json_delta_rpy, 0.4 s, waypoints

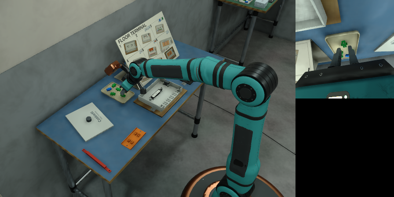R 753 -77 43, 48 1 -88, -3 100 0, 22. Camera 47 754 1010, 40 -61 -69, -83 -55 0

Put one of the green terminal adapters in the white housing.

{"arm": {"position": {"x": -0.4, "y": 0.0, "z": -19.2}}}
